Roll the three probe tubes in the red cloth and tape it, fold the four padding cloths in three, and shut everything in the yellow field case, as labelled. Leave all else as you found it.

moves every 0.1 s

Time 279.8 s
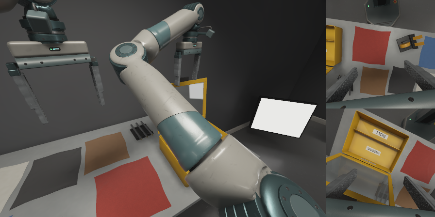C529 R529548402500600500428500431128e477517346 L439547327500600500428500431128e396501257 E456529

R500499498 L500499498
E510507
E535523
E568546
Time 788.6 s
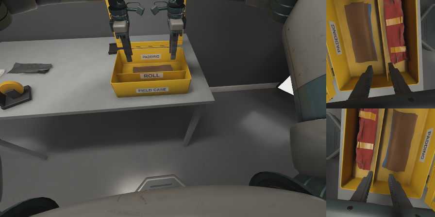C555 R512595400499600504491496600042e576519341 L458595395499600504509504400042e405518325 E494554

B503514500
B504520500
B505527500
B506532500
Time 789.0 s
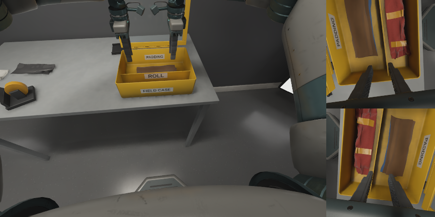C555 R512595400499600504491496600042e574519341 L458595395499600504509504400042e403518326 E494554

B507537500
B507542500
B508548500
B509552500
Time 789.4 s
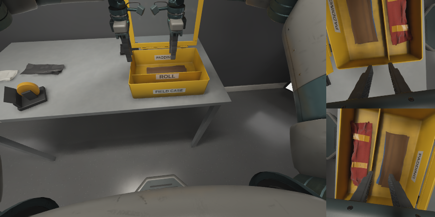C555 R512595400499600504491496600042e573519341 L458595395499600504509504400042e402518326 E494554

B510557500
B511561500
B512564500
B512567500
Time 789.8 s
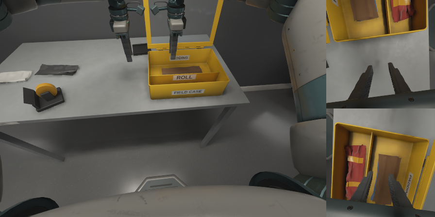C555 R512595400499600504491496600042e576519341 L458595395499600504509504400042e405518326 E494554

B512570500
B513573500
B513574501
B513576500
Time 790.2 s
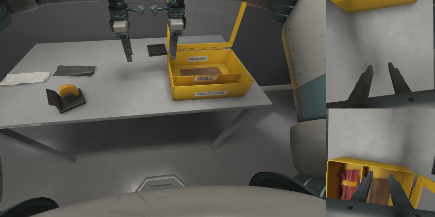C555 R512595400499600504491496600042e576519341 L458595395499600504509504400042e405518326 E494554

B514576500
B514577500
B514577501
B513577500
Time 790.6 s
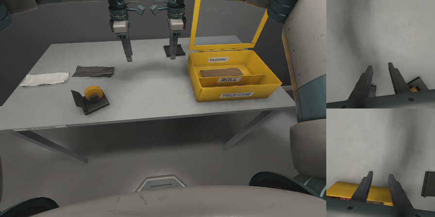C555 R512595400499600503491496600042e576519341 L458595395499600504509504400042e405518325 E494554

B513575500
B513574500
B513572500
B513569500
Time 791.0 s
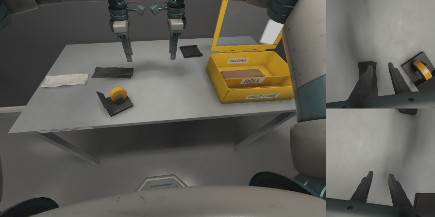C555 R512595400500600504491496600042e577519341 L458595395499600504509504400042e406518326 E494554

B512566500
B511563500
B510560500
B510556500
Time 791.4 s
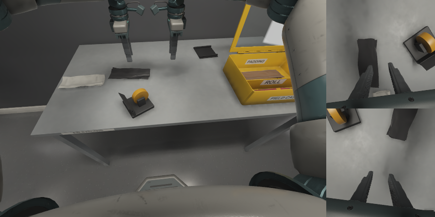C555 R512595399500600503491496600042e577519341 L458595395500600504509504400042e406518325 E494554

B509551500
B508546500
B507541500
B507536500
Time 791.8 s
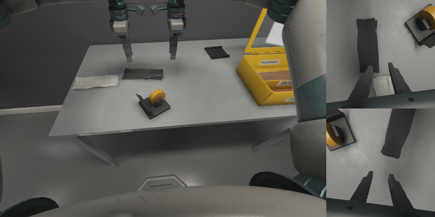C555 R512595400500600504491496600042e577519341 L458595395500600504509504400042e406518325 E494554

B506530500
B504524500
R502499499 B503519500
B502513500
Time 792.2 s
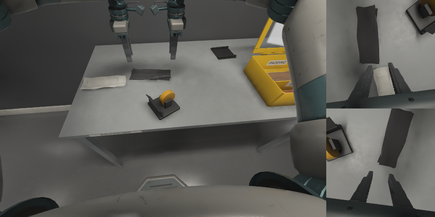C555 R512595399500600503491496600042e577519341 L458595395500600504509504400042e406518325 E494554

B501507500
hold
hold
hold
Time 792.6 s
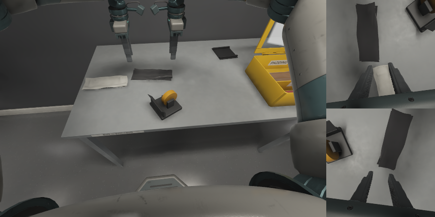C555 R512595400500600504491496600042e577519341 L458595395500600504509504400042e406518325 E494554

hold
hold
R499500499 L499500499
R499504499 L499504500
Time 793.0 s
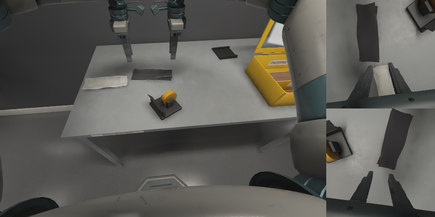C555 R512595400499600504491496600042e577519341 L458595395499600504509504400042e406518325 E494554

R499511499499501500500 L498510503499501500500
R497523500498503500500 L496522507498503500500
R496535501496505499497 L495534511496504500497
R495547501495506499500 L494546512495505499500
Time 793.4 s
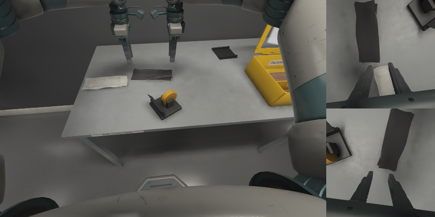C555 R511600400500600502493498600039e575523343 L457600397500600502507502400039e407522328 E494554

R496554501494506499500 L495554511495506499500
R497558500495504500500 L496558507495505499500
R499558499496503500500 L498559503496503500500
R500556498497501500500 L500557500497501500500
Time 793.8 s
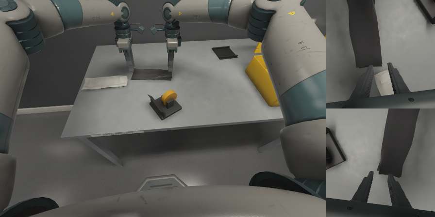C555 R510616400500600496498504600039e571534345 L456615400501600496502496400039e411535331 E494554

R500551498497500500500 L501553498498500500500
R500541498 L500542498499500500500
R500529499 L500530498
R500516499 L500516499
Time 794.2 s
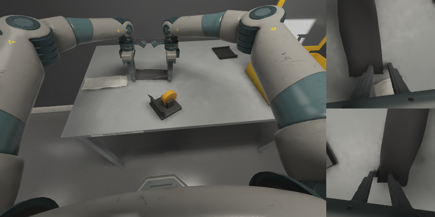C555 R510632400500600492499508600039e569543346 L456632400500600493501493400039e413544333 E494554

hold
hold
hold
R501502499 L500502498499500500500
hold
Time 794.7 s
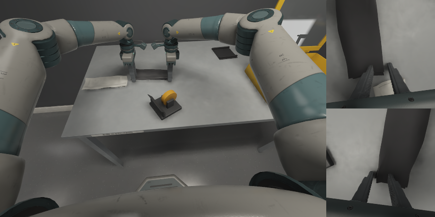C555 R510634401500600493499507600039e568544347 L456634400500600494501494400039e413545333 E494554

hold
hold
B499497500
B497489500
B494478500
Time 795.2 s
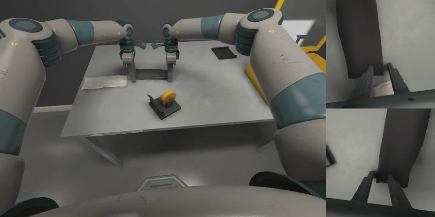C555 R511634401501600493498507600039e569544347 L456634400501600494501494400039e413545333 E494554

R504502498 B491466500
B488455499
B485445499
B483439499
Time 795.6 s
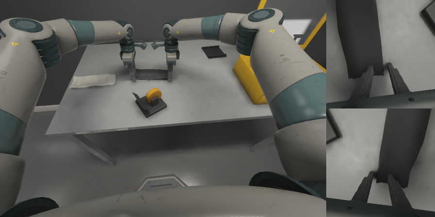C555 R510634401500600493498507600039e566544347 L456634400500600494501494400039e410545334 E494554

L502502498 B482435500
B482434500
B483434500
B483437499
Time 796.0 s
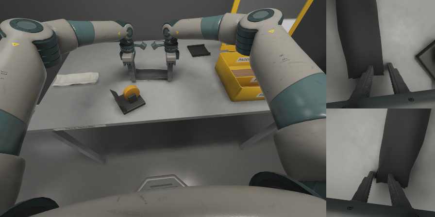C555 R510634401500600493498507600039e565544348 L456634400500600494501494400039e409545334 E494554

B484443499
B486450499
B489460500
B492470500
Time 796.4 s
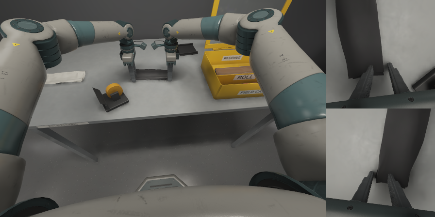C555 R509634401499600493498507600039e566544347 L455634400500600494501494400039e410545334 E494554

B496483500
hold
B499499500
B498500500
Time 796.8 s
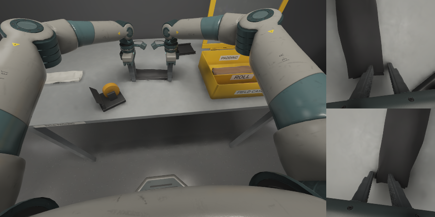C555 R510634401500600493499507600039e569544347 L456634400501600494501494400039e413545333 E494554

B496499500
B495498500
B494498500
B493498500
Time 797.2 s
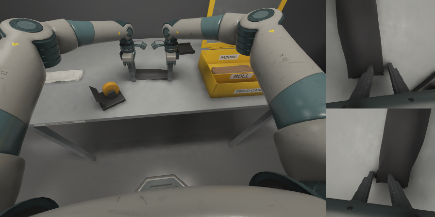C555 R510634401500600494499506600039e569544347 L456634400500600494501494400040e413545333 E494554

B492497500
B491496500
B491496500
B490497500
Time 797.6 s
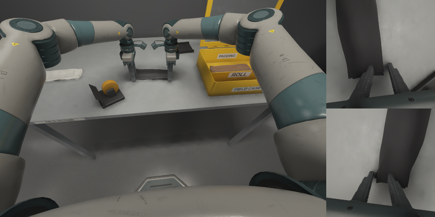C555 R510634401500600494499506600039e568544347 L456634400500600494501494400040e413545334 E494554

B490497500
B490496500
B490496500
B490496500
